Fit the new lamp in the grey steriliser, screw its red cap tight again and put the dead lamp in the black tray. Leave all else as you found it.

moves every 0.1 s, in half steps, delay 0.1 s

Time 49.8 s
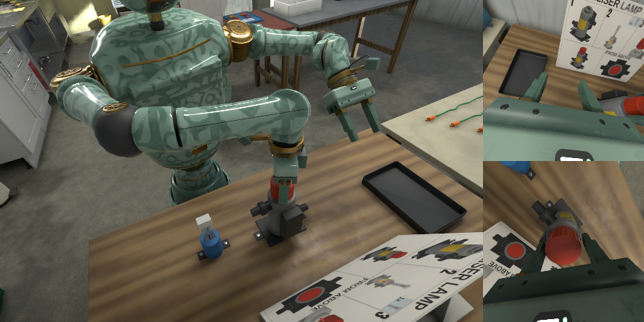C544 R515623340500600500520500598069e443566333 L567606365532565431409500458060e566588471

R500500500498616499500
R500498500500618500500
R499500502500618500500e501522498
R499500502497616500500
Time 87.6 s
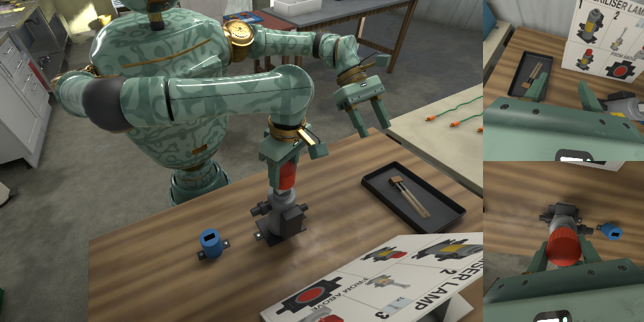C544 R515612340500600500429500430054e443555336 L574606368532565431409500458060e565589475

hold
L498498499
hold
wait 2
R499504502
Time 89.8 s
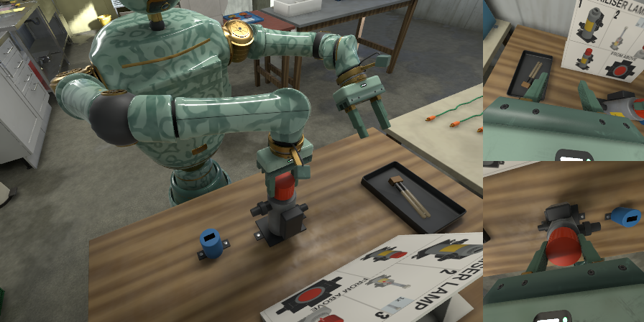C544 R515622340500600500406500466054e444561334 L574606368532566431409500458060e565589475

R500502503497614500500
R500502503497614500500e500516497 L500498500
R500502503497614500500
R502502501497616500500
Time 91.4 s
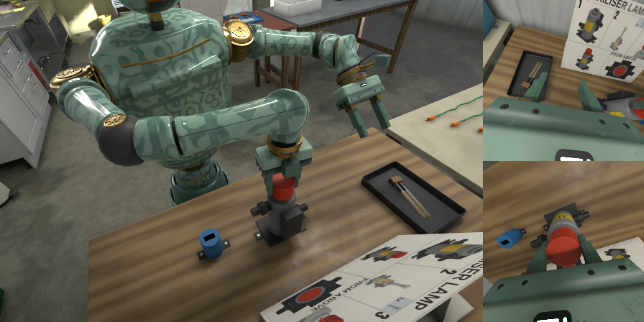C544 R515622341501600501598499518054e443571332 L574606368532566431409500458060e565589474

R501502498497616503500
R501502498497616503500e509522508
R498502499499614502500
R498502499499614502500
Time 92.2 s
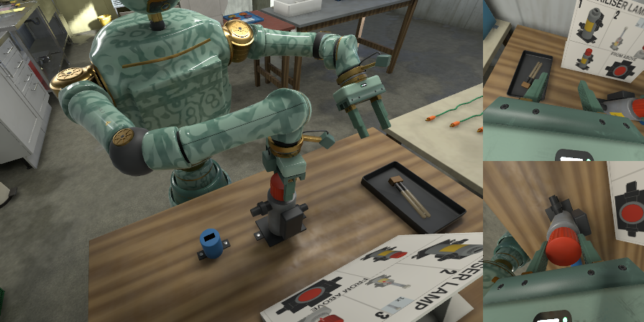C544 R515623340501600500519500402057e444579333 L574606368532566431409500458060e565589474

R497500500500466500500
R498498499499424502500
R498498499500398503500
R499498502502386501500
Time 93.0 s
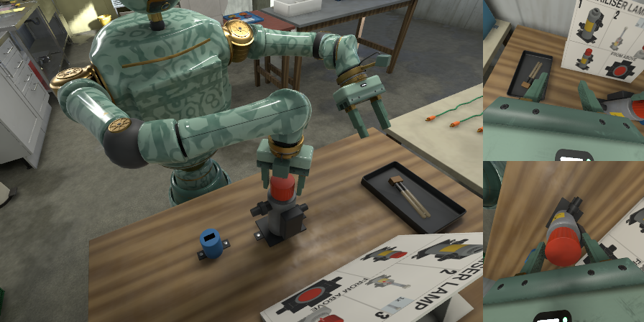C544 R515623340500600500597500477069e444574333 L574606368532566431409500458060e565589474

R500498500502384501500
R499498502502384501500
R497498500501384498500
R500498500503384500500
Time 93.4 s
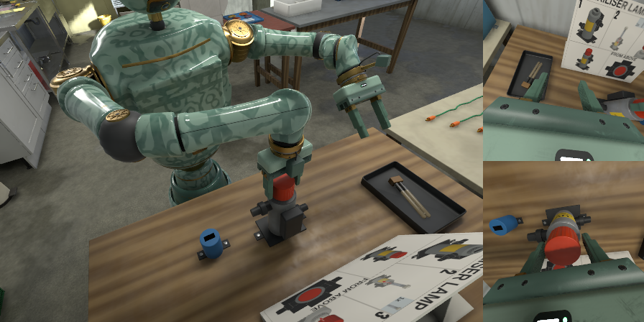C544 R515623340499600500582500557069e444570333 L574606368532566431409500458060e565589474

R500498500502384501500e500488503
R499498502500384500500
R497498500500384500500
R498498499502384501500
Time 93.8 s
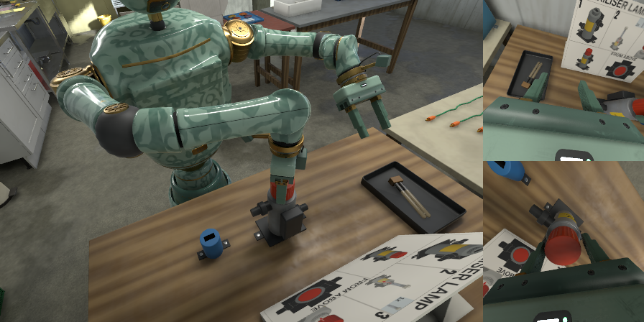C544 R515623340500600500511500599069e443567333 L574606368531566431409500458060e565589474

R500500500502386501500
R500498500502386501500
R500498500502382501500e499494502
R499498502502384501500
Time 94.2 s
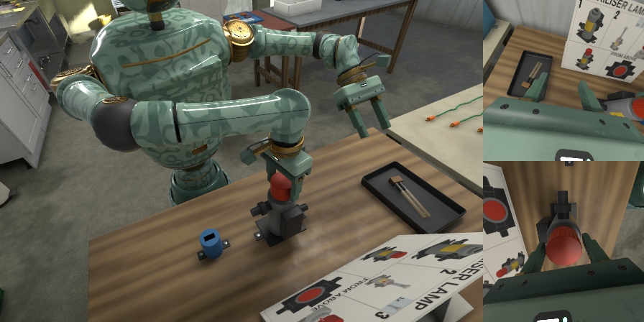C544 R515622340500600500434500575069e444564334 L574606368532566431409500458060e565589474

R499500502503388500500
R500498500503404500500
R498498499500432500460
R499500502500484500460
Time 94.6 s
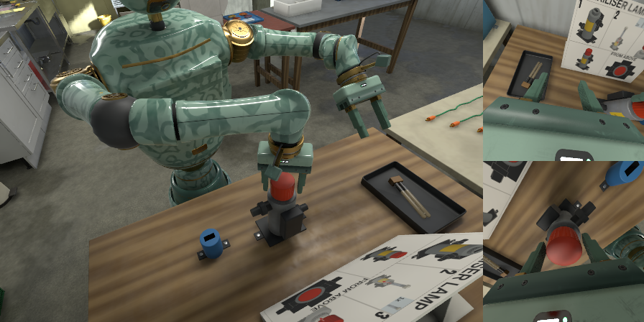C544 R515622340500600500401500511069e444562334 L574606368532566431409500458060e565589474

R499500502500534500460
R502500501500578500490
R502500501498604499490
R502500501498616499490
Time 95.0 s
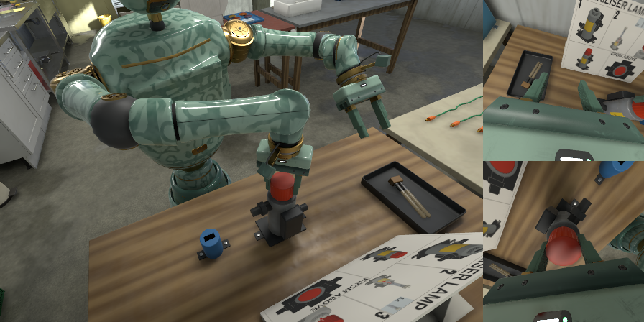C544 R515622340500600500409500540054e444562334 L574606368532566431409500458060e565589474

R502500501498618499500e498516496
R502502501497618500500
R502502501496618499500
R503502500496618499500
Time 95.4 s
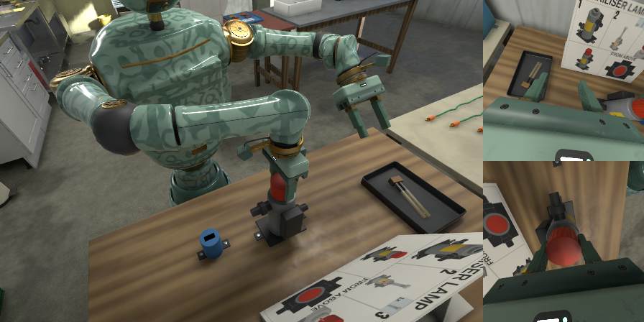C544 R515623340500600501469499595054e443565333 L574606368532566431409500458060e565589474

R503502500496618499500
R503502500494618500500
R503502500494618500500e500518500
R503502500496618502500
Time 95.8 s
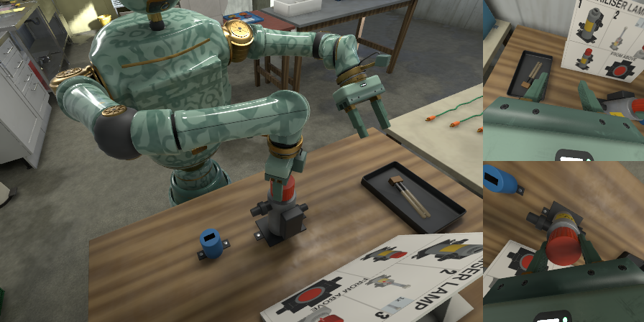C544 R515623341501600502550498586054e443567333 L574606368532566431409500458060e565589474

R501502498496618502500
R501502498496616502500
R501502498496618502500
R501502498496618502500
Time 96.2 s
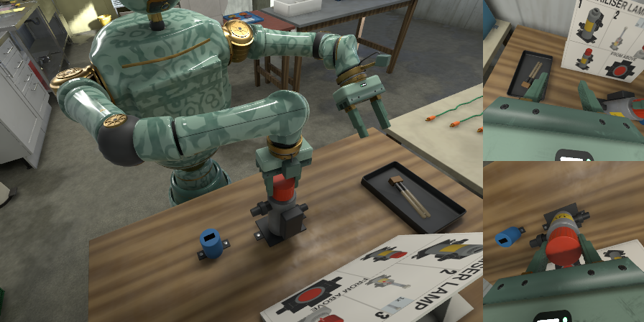C544 R515623341501600501598498520054e443571332 L574606368532566431409500458060e565589474

R500502500497618503500
R500502500497616503500e508522507
R500502500497618503500
R500502500499618502500
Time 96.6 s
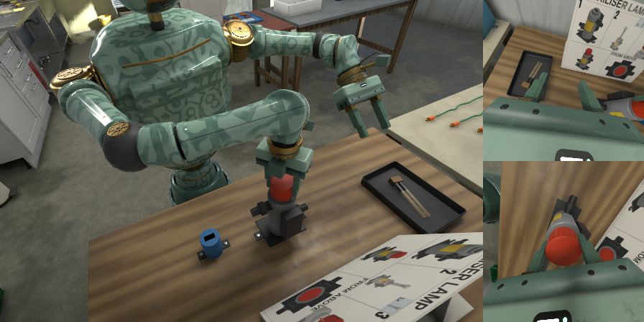C544 R515623340501600500581499441054e443575332 L574606368532566431409500458060e565589474

R500502500499616502500
R499502502500598500500
R499502502500574500500
R499502502500540500500
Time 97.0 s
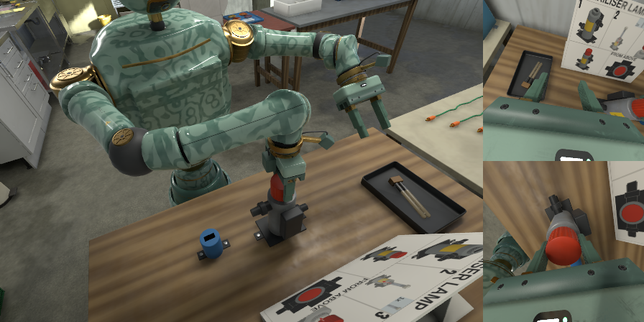C544 R515623340500600500519500402054e444579333 L574606368532566431409500458060e565589474

R499502502500516500500
hold
hold
R499502502500478500515
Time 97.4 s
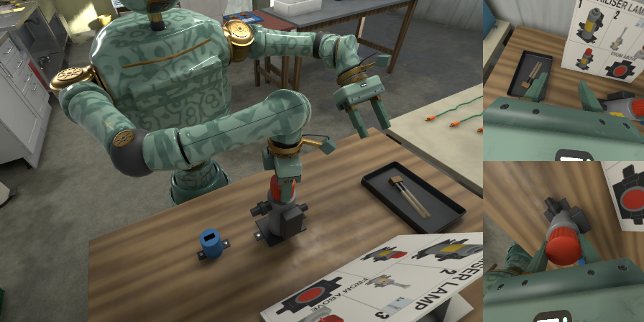C544 R515623340500600500508500400054e444580333 L574606368532566431409500458060e565589474

R499502502502450501500
R499502502502420501500
R499502502502398501500
R499502502502384501500
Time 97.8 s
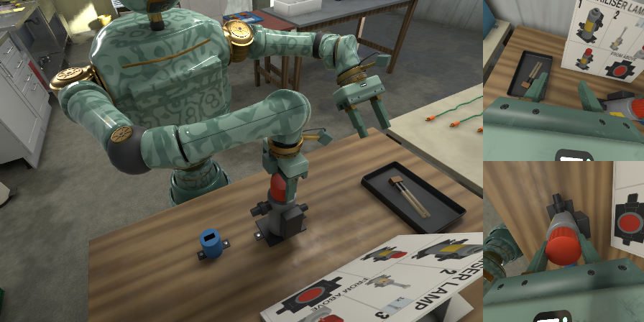C544 R515623340501600500548500412054e444578333 L574606368532566431409500458060e565589474

R499502502500382503500
R500498500502384501500e502484501
R499496502502384501500
R498498499500384500500
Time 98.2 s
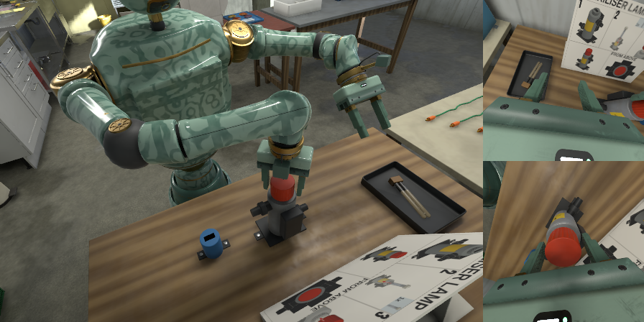C544 R515624341500600501597500477069e444574333 L574606368532566431409500458060e565589474

R498498499500384500500
R497498500502386501500
R499498502502386501500
R500498500502384501500e500490503
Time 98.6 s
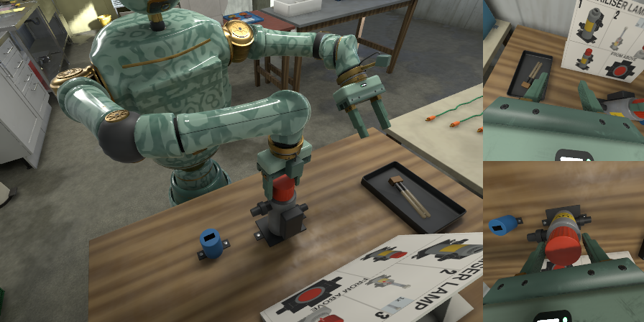C544 R515623340500600500582500558069e443570333 L574606368532566431409500458060e565589474

R500498500502384501500
R499498502503384500500
R499500502501386498500
R498498499500384500500
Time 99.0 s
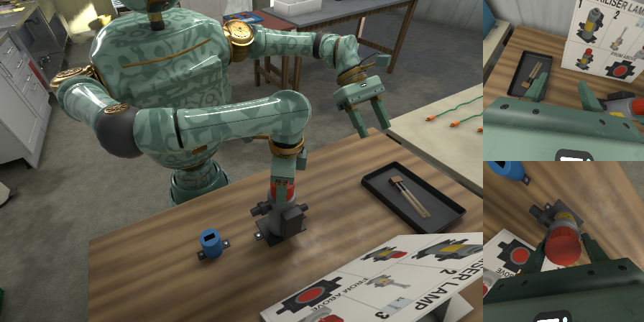C544 R515623341500600500512500599069e444567333 L574606368532566431409500458060e565589474

R498498499502384501500
R500498500502384501500
R500500500502384501500
R499500502502384501500e499496502
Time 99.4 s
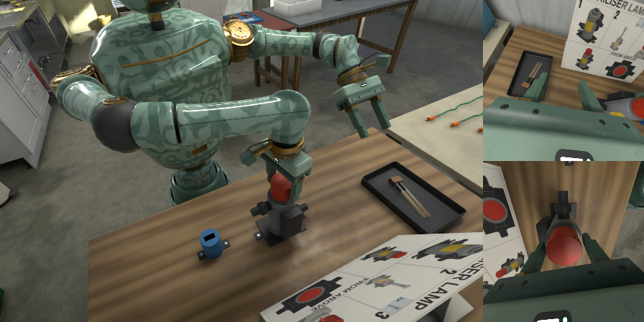C544 R515623340500600500434500575069e444564334 L574606368532566431409500458060e565589474

R499498502503388500500
R500498500502406501500
R498498499500432500460
R499498502500484500460
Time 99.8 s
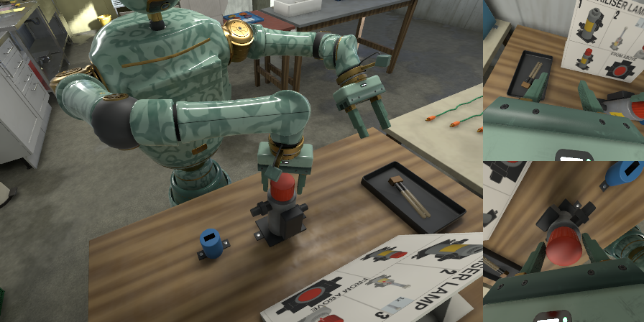C544 R515623340500600500401500512064e444563334 L574606368532566431409500458060e565589474

R500500500498534499460
R500500500498578499490
R502500501498602499490
R502500501498614499490
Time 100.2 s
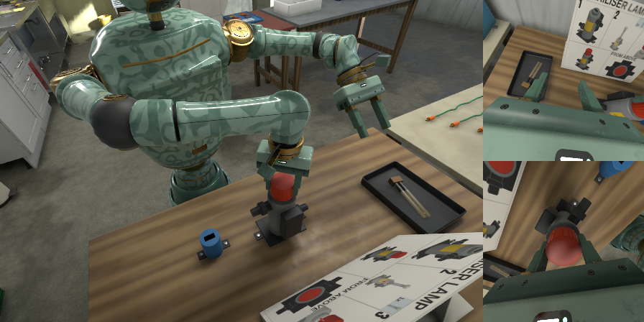C544 R515623340500600500409499541055e444563334 L574606368532566431409500458060e565589474

R502500501497616497500
R500502500496616499500e498516496
R500502500496616499500
R501502498496616499500
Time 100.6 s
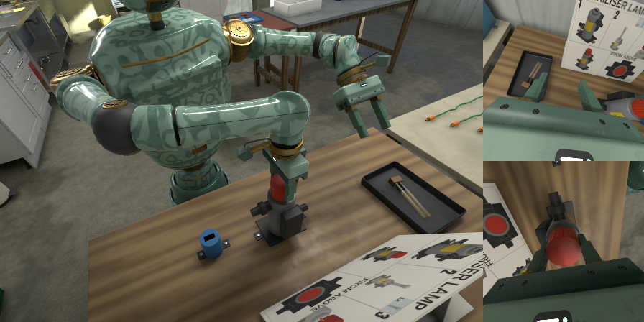C544 R515623340500600502469499595055e443565333 L574606368532566431409500458060e565589474

R503502500494618500500
R501502498494618500500
R501502498494616500500
R501502498496618502500
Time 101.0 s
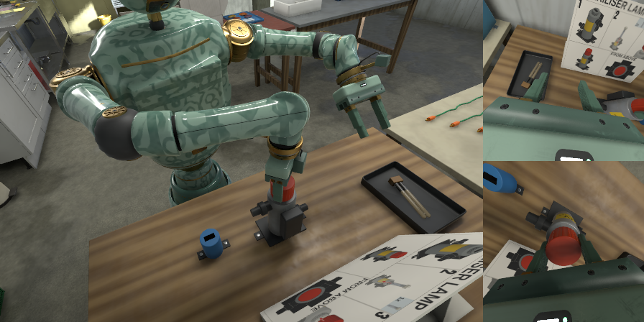C544 R515623341501600502550498587055e443568333 L574606368532566431409500458060e565589474

R500502500495618503500e503518503
R500502500495618503500
R500502500497616503500
R500502500497616503500
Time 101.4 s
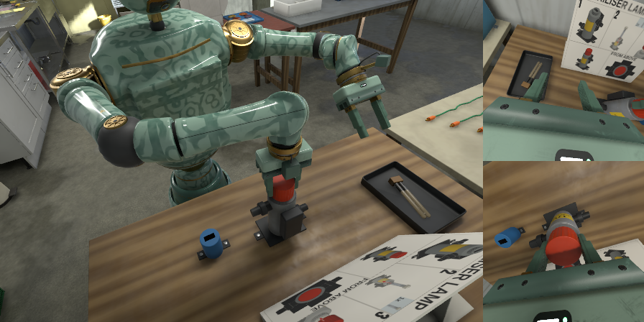C544 R515624341502600501598498520055e443572332 L574606368532566431409500458060e565589474

R500502500497616503500
R500502500497616503500
R500502500500616503500
R499502502500616503500
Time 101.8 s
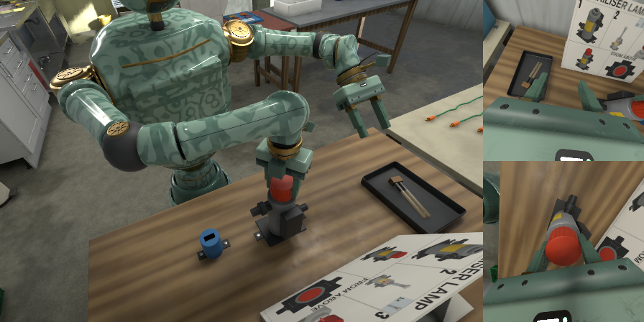C544 R515624340501600500580499440055e443575332 L574606368532566431409500458060e565589474

R500502503499614502500e505526507
R500502503500596500500
R500502503500570500500
R500502503500540500500
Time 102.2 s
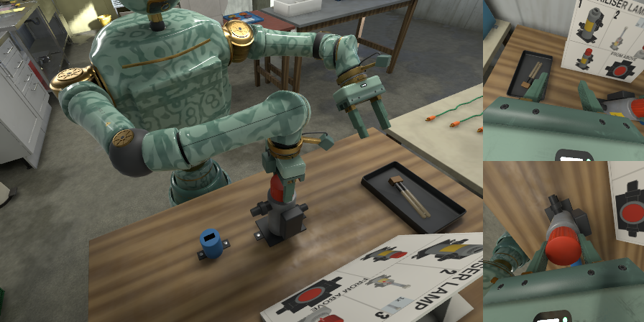C544 R515624340500600500519500402054e444579333 L574606368532566431409500458060e565589474

hold
hold
hold
R500500500500500500500
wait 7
R499500502500476500514
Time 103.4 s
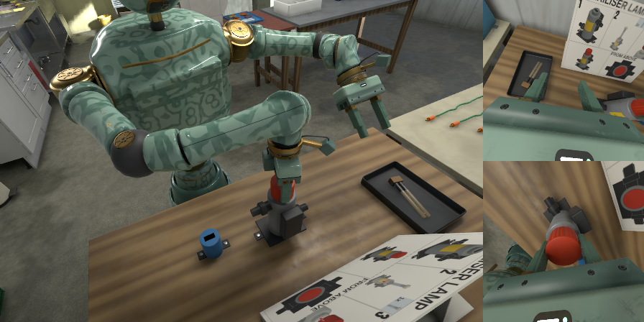C544 R515624340500600500507500400054e444580333 L574606368532566431409500458060e565589474

R500502503502450501500
R500502503502420501500
R500498500500396500500
R498498499500384500500
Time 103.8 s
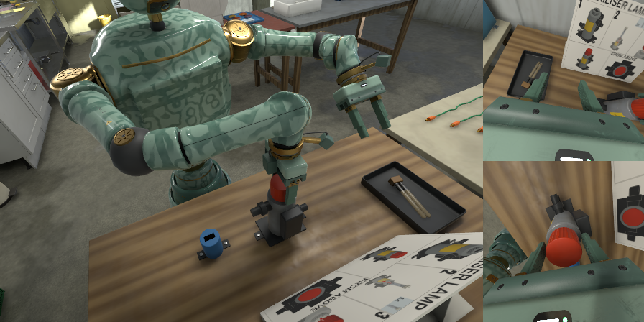C544 R515624341500600500539500408068e444578333 L574606368532566431409500458060e565589474

R498498499502382501500
R499498502502384501500
R499498502500384500500
R499498502500386500500e498488499
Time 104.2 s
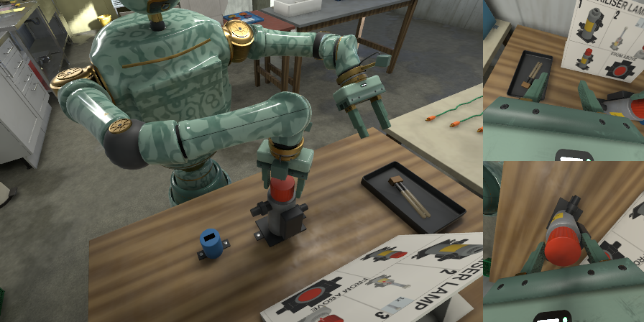C544 R515624340500600500595500468068e444573333 L574606368532566431409500458060e565589474

R498498499502384501500
R500498500502382501500
R500498500500384500500
R499498502502384501500
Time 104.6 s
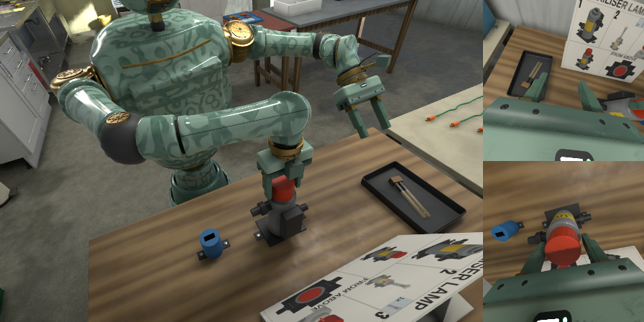C544 R515624340500600500587500549068e444570333 L574606368531566431409500458060e565590474

R497498500502382501500
R500498500503384500500
R500498500503384500500
R498500499502384501500e499494502
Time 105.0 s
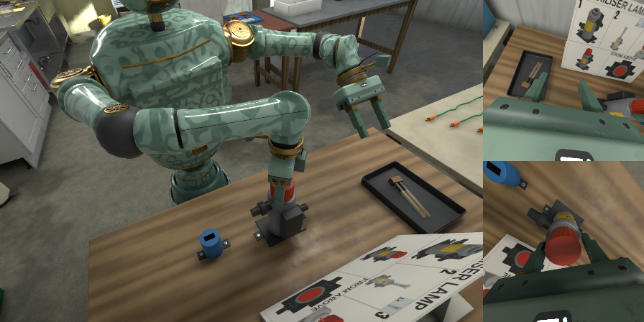C544 R515624340500600500521500598068e444567333 L574606368532566431409500458060e565590474

R499500502500384500500
R499498502502384501500
R500498500502384501500
R500498500502384501500
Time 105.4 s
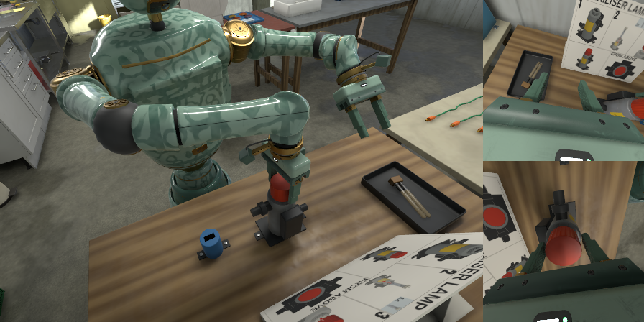C544 R515624340500600500441500581068e444565334 L574606368532566431409500458060e565589474

R499498502503384500500
R497498500502384501500
R498500499502386501500
R500500500502406501500
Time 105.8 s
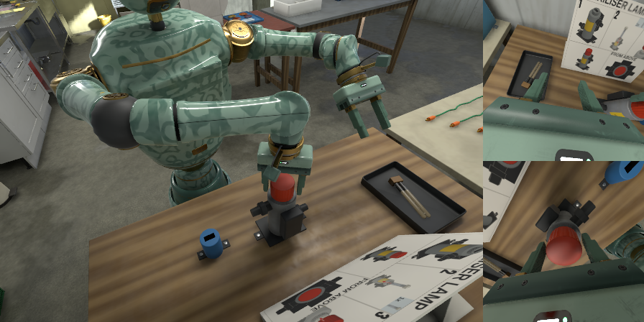C544 R515623340500600500400500510068e444562334 L574606368532566431409500458060e565589474

R500498500500432500460
R499498502500484500460e501506498
R499498502500534500460
R499500502500578500490
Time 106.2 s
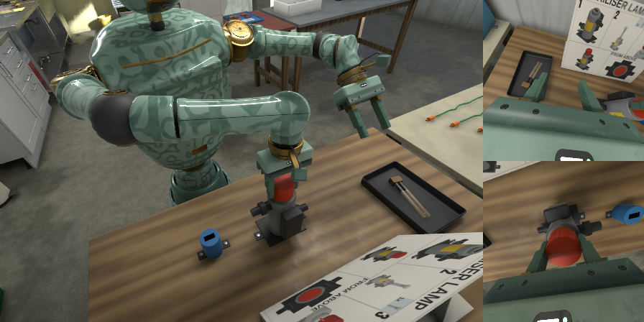C544 R515624340500600500407500464055e444561334 L574606368532566431409500458060e565589474

R500500503498604499490
R500500503498616499490
R502500501498618499500
R502500501497618497500
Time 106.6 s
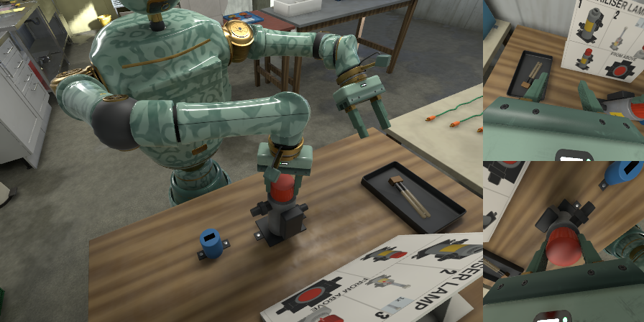C544 R515624340500600501405499530054e444563334 L574606368532566431409500458060e565589474

R502500501496618499500
R502502501496618499500
R502502501496618499500
R503502500496616499500e500518497
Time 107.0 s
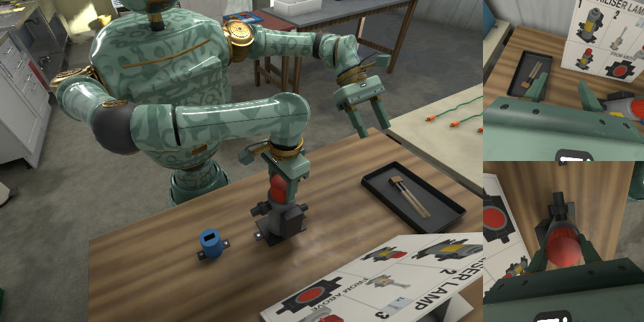C544 R515624340500600501460499592054e443565333 L574606368532566431409500458060e565589474

R503502500494618500500
R503502500494618500500
R503502500494618500500
R503502500494618500500
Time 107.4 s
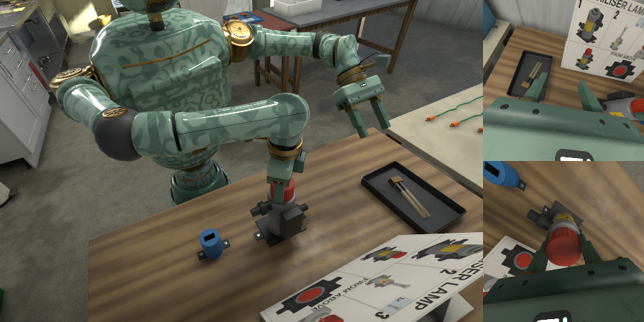C544 R515624341500600502541498591054e443568332 L574606368532566431409500458060e565590474

R501502498496618502500
R501502498495618503500
R501502498495618503500
R501502498497618503500e506520505
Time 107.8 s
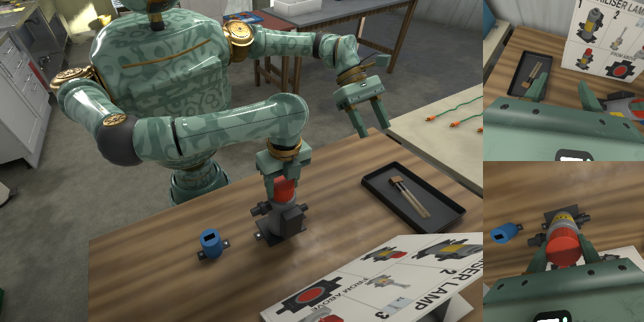C544 R515624341501600502596498529054e443571332 L574606368532566431409500458060e565590474

R501502498497614503500
R500502500497604503500
R500502500499588504500
R500502500500570503500
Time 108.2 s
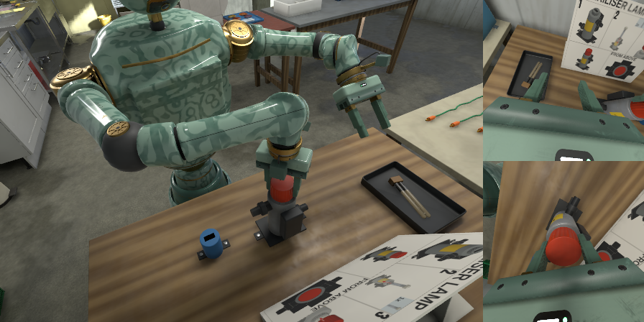C544 R515624341501600500587499451054e443575332 L574606368532566431409500458060e565589474

R500502500500552503500
R499502502500544503500
R499502502500540503500
R499502502500526503500
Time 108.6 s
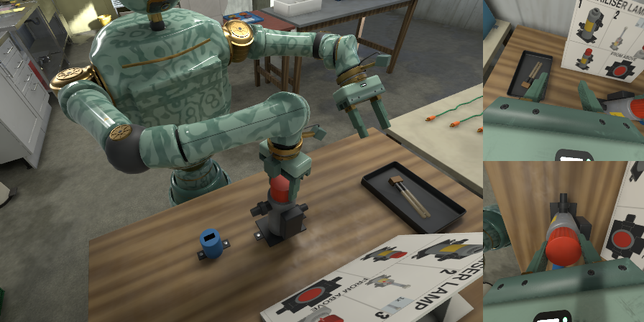C544 R515624340501600500559499419054e443577333 L574606368532566431409500458060e565589474

hold
hold
R499502502502524501500
R499502502502546501500
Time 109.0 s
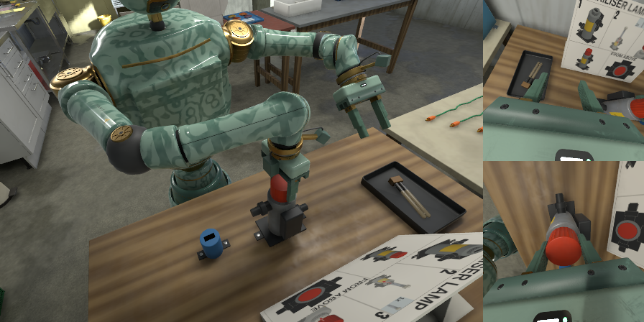C544 R515624340501600500549499413054e444577333 L574606368532566431409500458060e565589474

R499502502500556500500
R499502502500558500500
R499502502500560500500
R499500502500560500500
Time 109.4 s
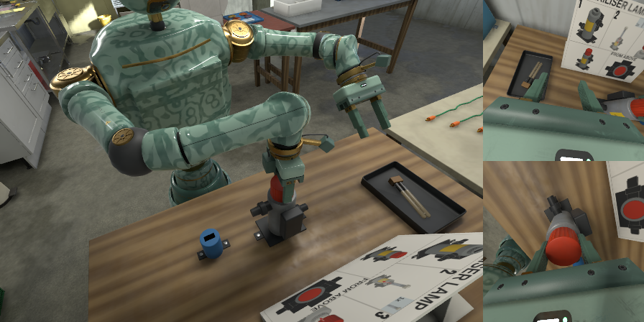C544 R515624340501600500515500401054e444579333 L574606368532566431409500458060e565589474

R499500502500562500500e502520504
R497500503500564500500
R499500502498544499500
hold
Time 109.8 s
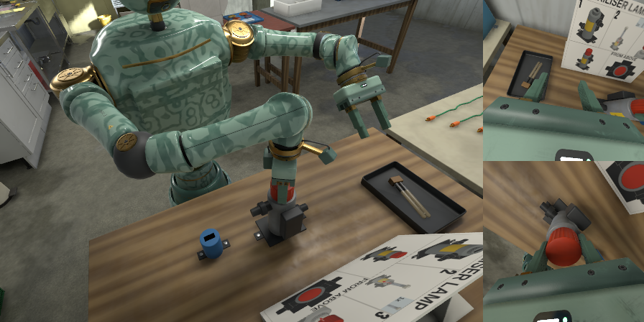C544 R515625340500600501477500403056e444582334 L574606368531566431409500458060e565589474

hold
hold
R499498502500500500500
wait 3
R499498502500500500525
hold
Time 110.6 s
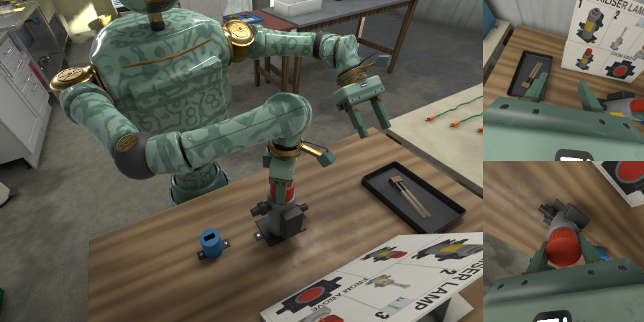C544 R515625340500600501472501404055e444582334 L574606368532566431409500458060e565589474

hold
hold
R500498500500502500530
R499494502500506500500
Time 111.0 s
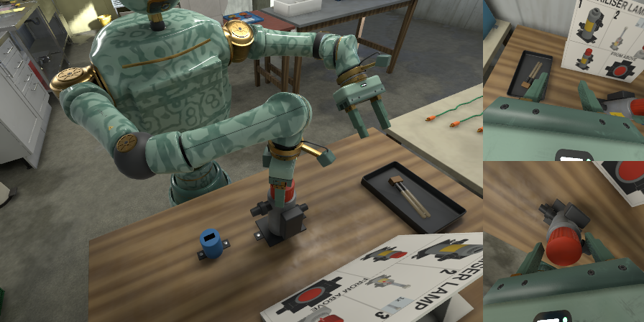C544 R515625340500600501472501404095e444582334 L574606368532566431409500458060e565589474

R499484502498508499500
R499474502
R496464499498500499500
R487458494495492496500
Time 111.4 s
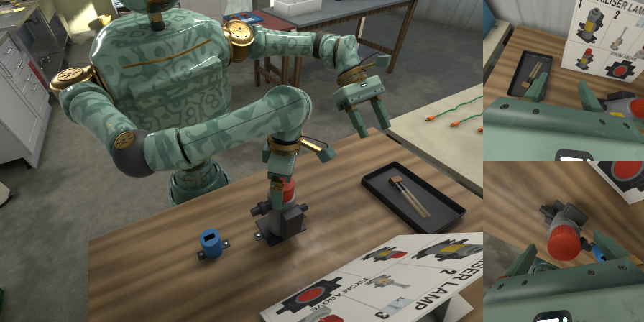C544 R515621340501600500468500405110e444580334 L574606368532566431409500458060e565589474

R477456483489484488500
R463462473480474480500
R445466463470464474500
R429472454461454469500
